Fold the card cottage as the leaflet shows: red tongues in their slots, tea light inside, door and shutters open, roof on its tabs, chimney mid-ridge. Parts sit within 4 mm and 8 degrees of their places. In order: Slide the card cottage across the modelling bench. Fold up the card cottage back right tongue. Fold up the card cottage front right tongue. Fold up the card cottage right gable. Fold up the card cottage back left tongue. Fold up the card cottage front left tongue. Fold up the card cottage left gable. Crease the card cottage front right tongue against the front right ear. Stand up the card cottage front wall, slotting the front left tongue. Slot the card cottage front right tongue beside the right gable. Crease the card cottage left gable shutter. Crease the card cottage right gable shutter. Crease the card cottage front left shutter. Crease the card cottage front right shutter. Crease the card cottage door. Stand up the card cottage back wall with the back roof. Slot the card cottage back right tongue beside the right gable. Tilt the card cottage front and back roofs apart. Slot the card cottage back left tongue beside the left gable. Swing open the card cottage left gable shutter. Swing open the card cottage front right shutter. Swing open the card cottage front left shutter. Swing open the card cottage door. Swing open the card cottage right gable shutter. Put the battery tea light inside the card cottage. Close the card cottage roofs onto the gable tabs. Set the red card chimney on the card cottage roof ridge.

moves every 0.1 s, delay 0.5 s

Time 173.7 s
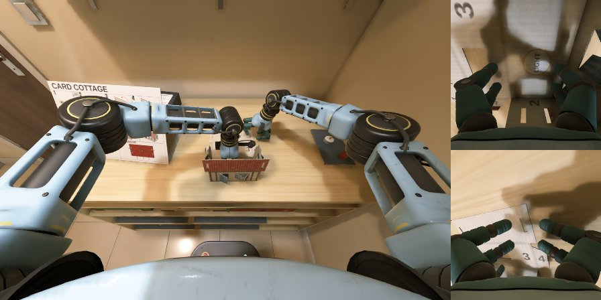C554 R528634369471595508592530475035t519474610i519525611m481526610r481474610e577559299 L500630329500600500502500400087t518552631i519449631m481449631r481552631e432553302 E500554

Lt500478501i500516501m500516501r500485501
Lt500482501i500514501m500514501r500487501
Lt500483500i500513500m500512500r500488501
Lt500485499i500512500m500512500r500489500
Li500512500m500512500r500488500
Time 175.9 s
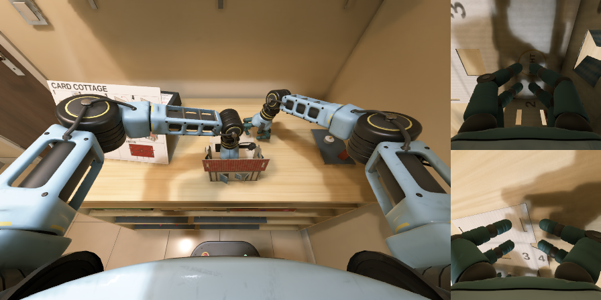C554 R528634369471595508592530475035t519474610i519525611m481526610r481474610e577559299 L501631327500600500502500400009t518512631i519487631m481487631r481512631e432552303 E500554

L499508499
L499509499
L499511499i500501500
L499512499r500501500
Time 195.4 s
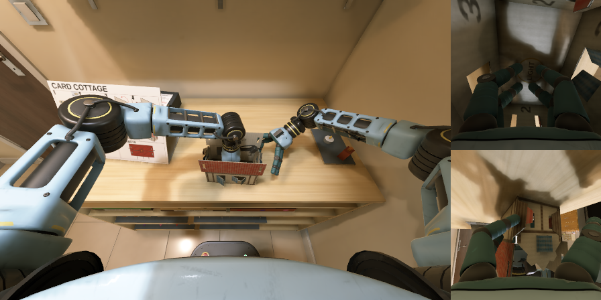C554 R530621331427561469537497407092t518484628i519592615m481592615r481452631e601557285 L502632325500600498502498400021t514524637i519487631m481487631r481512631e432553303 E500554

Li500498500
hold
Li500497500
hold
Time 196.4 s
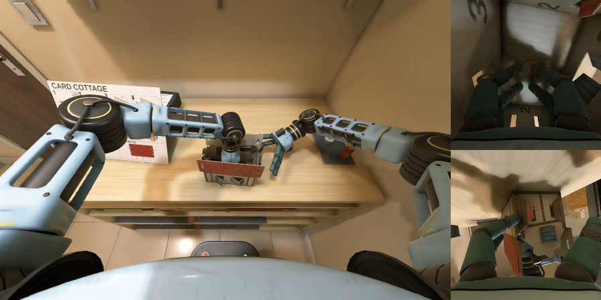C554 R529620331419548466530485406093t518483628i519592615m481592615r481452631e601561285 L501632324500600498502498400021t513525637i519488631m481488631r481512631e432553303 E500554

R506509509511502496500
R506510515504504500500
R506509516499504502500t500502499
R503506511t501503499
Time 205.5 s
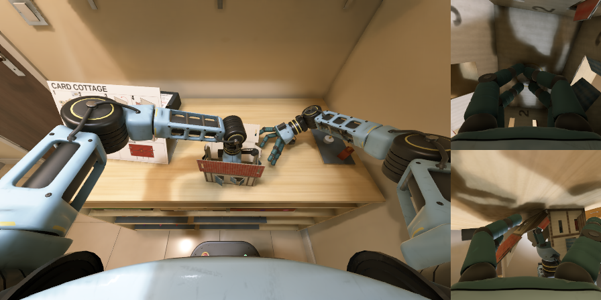C554 R535626347419556482515491402089t519487628i519592615m481592615r481452631e596564288 L502633323500600500500500400000t513503628i519490630m481492631r481511631e432553303 E500554

hold
hold
hold
hold
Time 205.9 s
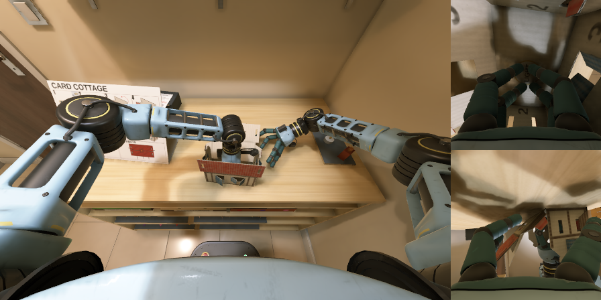C554 R535626345418556487510491401089t519487628i519592615m481592615r481452631e600563285 L501632322501600500496500400007t518511631i519488631m481491631r481513632e430553303 E500554

R499499498 L498499499
R499499497500501500500 L497500499501501500500
R498499497 L495500499501502500500
R498499496500502500500 L495500499
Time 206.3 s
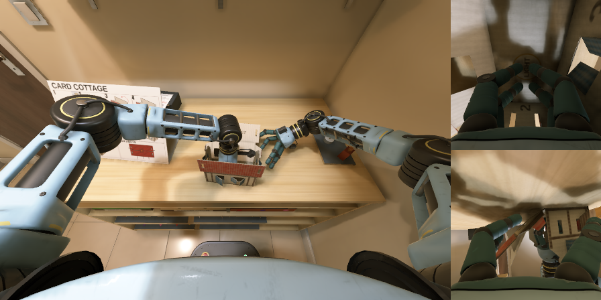C554 R535627344418556489508491401089t519487628i519592615m481592615r481452631e601563284 L499632322500600499491499400008t518512631i519488631m481488631r481513631e429552302 E500554

hold
hold
hold
hold
hold
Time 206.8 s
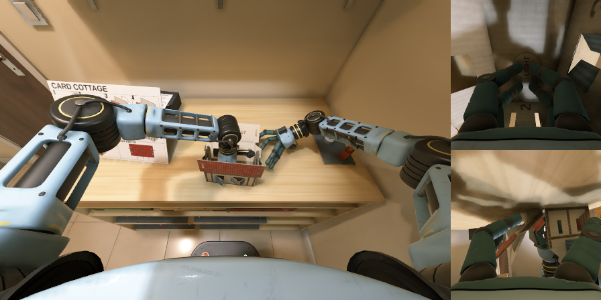C554 R534626344418556489507491401089t519487628i519592615m481592615r481452631e602562284 L498632322500600500490500401008t518512631i519488631m481488631r481513631e428552302 E500554

hold
R499499498
hold
hold
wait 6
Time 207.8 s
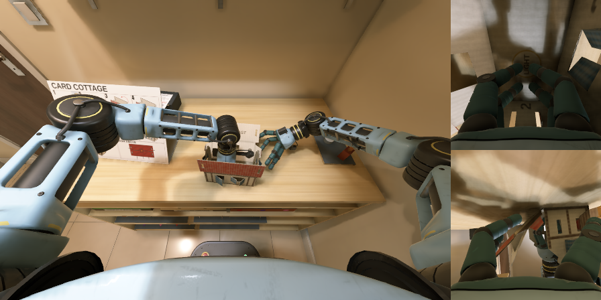C554 R534626343417556490506491401089t519487628i519592615m481592615r481452631e603562283 L498632322500600500490500401008t518512631i519488631m481488631r481513631e428552302 E500554

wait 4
L499502498500501500500
L498505497
L498508497
L498509498
L498511498
Lt500501500
R499500500 L498511499m500501500
Lt501503501i500501501m500502501r500501501
Lt501503502
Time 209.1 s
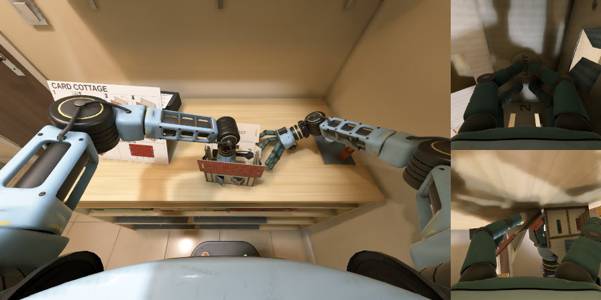C554 R534626343417556490506491401089t519487628i519592615m481592615r481452631e602562283 L498633322500600500489500401008t518512631i519487631m481487631r481512631e428553303 E500554

Lt501504502m500503501r500501502
hold
Lt500500501i500499500m500499500r500499500
hold
Lt499500500i500498499
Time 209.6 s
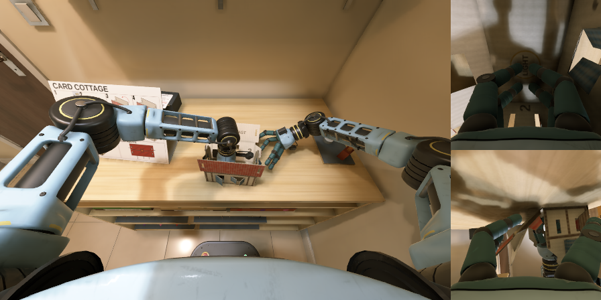C554 R534626344417556490506491401089t519487628i519592615m481592615r481452631e602563284 L498633323500600501489501401008t519512631i519488631m481488631r481513631e428553303 E500554

Lm500499499r500499500
Lt499502500
R499500500501499500500 Lm500501500r500500501
R498500496503495500500
R497500491506491500500 Lt500502502i500502502m500503502r500502502
R496499486509486499500 Lt501503502i500505501m500506501r500503502
R495497483510484497500 Lt501504503i500506501m500506501r500503503
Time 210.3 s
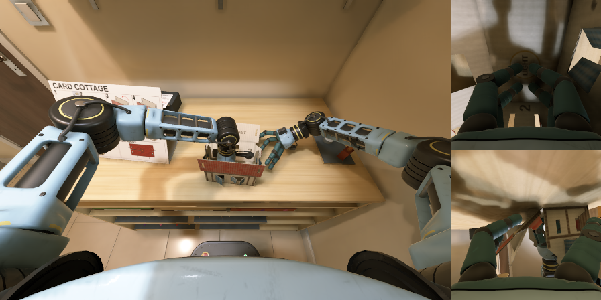C554 R534626344417556490506491401089t519487628i519592615m481592615r481452631e602563284 L498633323500600500489500401009t519511630i519486630m481486630r481511630e428553303 E500554

R494494480509486496500 Lm500506501
R492492478508489495500 Lt502503502r500501502
R492491477507493495500r500500499 Lt502502502i500499500m500504500
R492491478506495495500
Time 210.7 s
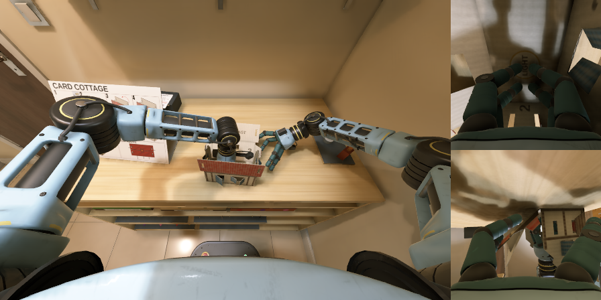C554 R534626341418556487514497401089t519487628i519592615m481592615r481451631e602562284 L498633323500600500489500401009t518512631i519488631m481488631r481512631e428553303 E500554

R493492479505496495500t500501500 L498511498499500500500
R494494481504497495500 Lt499500499i500496500m500498499r500499499
R495495484 Lt499500498m500495499r500500498
R497496486t500502500 Lt498500496m500494499r500501498
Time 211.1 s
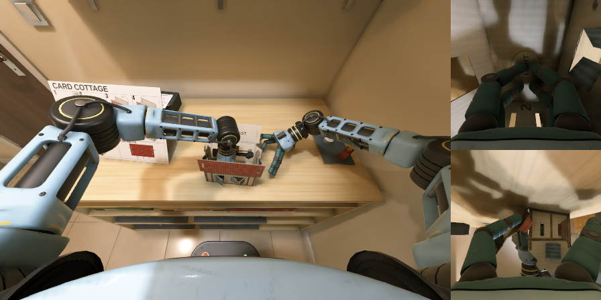C554 R532624334424562482527506404089t519487628i519592615m481592615r481451631e605559282 L498633323500600501489501401005t519513632i519492631m481489632r481513632e428553303 E500554

Rr500500501 Lm500494499r500501498
R498499495499500500500 Li500496501
R497499496495503501500 L498510498t501500502i500495503m500494502r500500501
R496498496490507503500
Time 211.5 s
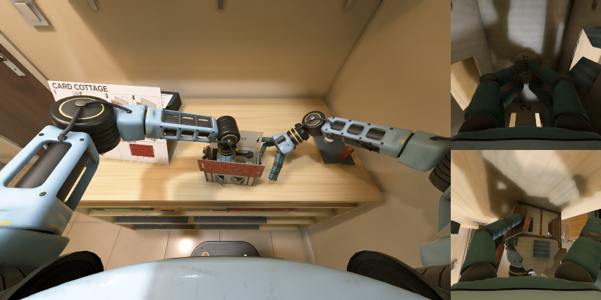C554 R531623329427567483531509405090t519486628i519592615m481592615r481452631e608557279 L498633323500600500488500401007t519512632i519489631m481488632r481513632e428553303 E500554

R495496495486510505500 L498510498
R495496496484511508500r500501500 Lt502501503i500498503m500505502r500498502
R495497497484510509500r500502499 Lt502503503m500506501r500496501
R495498498486508510500r500503499 Lt503504504r500495501
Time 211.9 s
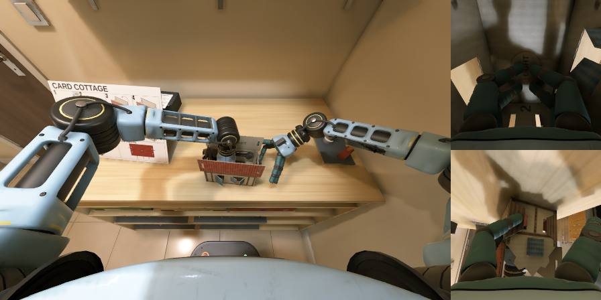C554 R530622326428567483530508405088t519487628i519592615m481592615r481451631e610556277 L498634323500600500489500401007t517512629i519489629m481486629r481513629e428553303 E500554

R496499499489505509500 Lt502505503i500496502m500506501r500495501
R497499499492503509500r500503500 Lt502506503i500495502m500507500r500498501
Rr500503501 Lt501508502i500494501m500504500r500503500
Lt499502499i500499499m500497499r500505499
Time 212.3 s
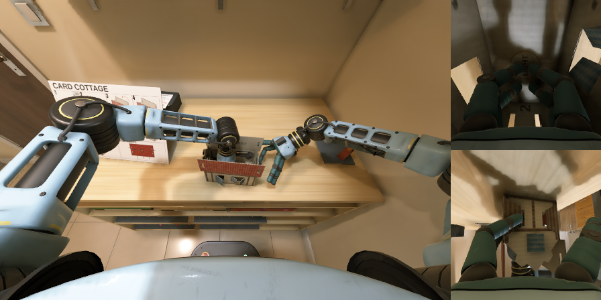C554 R529621325422560481520496402088t519488628i519592615m481592615r481451631e610557277 L498633323501600500488501401006t518511631i519489631m481486631r481512630e428553303 E500554

L499511498t499503498i500498498m500494499r500506499
Lm500494499r500506499
Lt498503500i500497500m500492500r500509500
L498510498t498504502i500496502m500490502r500510502
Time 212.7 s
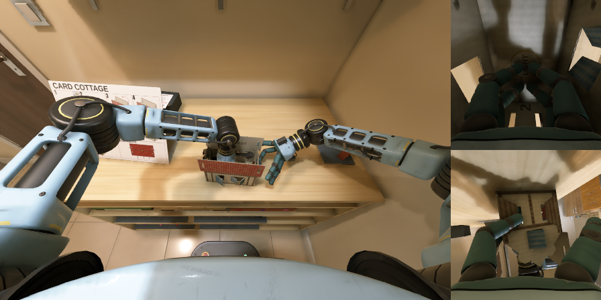C554 R528620324415549479515486402087t519489628i519592615m481592615r481452630e610560277 L498633323501600500488500401007t519511632i519488632m481490632r481509632e428553303 E500554

R499500499500500500500r500499500 Lt499505504i500499502m500491503r500508503
hold
Rr500499500 L498511499t502501503m500504502r500496502
Lt503502503i500501502m500506501r500494501
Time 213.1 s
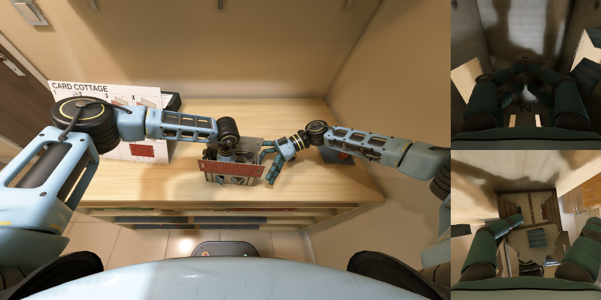C554 R528620324414547479515485402087t519489628i519592615m481592615r481452631e610561276 L498634322500600500489500401008t518512629i519488629m481489629r481512629e428553303 E500554

Rr500501501 L498512499t504503504i500502502
Rr500502501 Lt504505503i500501501m500506501r500494501
Rr500504501 L498512499t503507503i500500501m500505501r500495501
R499501502r500505500 Lt501510503i500498501m500500501r500500501
